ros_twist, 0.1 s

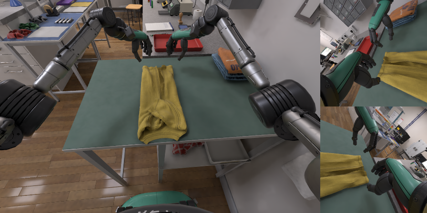R 686 -127 999, 11 12 -99, 66 73 17, 39, tips 15 20 124, 21 74 125, 4 74 126, -12 75 122, -27 77 110. L 683 16 1002, 11 -13 -99, -65 74 -17, 40, tips 15 -20 124, 21 -74 126, 4 -74 125, -13 -75 121, -28 -77 109. Base. Head -5 45. Camera 124 -7 1314, 63 -6 -77, -9 -100 1

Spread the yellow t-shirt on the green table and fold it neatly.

right_twist: {linear: {x: 0.025, y: 0.015, z: -0.085}, angular: {x: 0.00, y: 0.00, z: 0.00}}
right_gripper: {position: 0.040}
right_thumb: {thumb_x: 0.000, thumb_y: 0.000, thumb_z: 0.000}
right_index: {index_x: 0.000, index_y: 0.000, index_z: 0.000}
right_middle: {middle_x: 0.000, middle_y: 0.000, middle_z: 0.000}
right_ring: {ring_x: 0.000, ring_y: 0.000, ring_z: 0.000}
right_little: {little_x: 0.000, little_y: 0.000, little_z: 0.000}
left_twist: {linear: {x: 0.035, y: 0.015, z: -0.084}, angular: {x: 0.00, y: 0.00, z: 0.00}}
left_gripper: {position: 0.040}
left_thumb: {thumb_x: 0.000, thumb_y: 0.000, thumb_z: 0.000}
left_index: {index_x: 0.000, index_y: 0.000, index_z: 0.000}
left_middle: {middle_x: 0.000, middle_y: 0.000, middle_z: 0.000}
left_ring: {ring_x: 0.000, ring_y: 0.000, ring_z: 0.000}
left_little: {little_x: 0.000, little_y: 0.000, little_z: 0.000}
cmd_vel: {linear: {x: 0.000, y: 0.000}, angular: {z: 0.00}}
head: {pan: 0.00, tilt: 0.00}
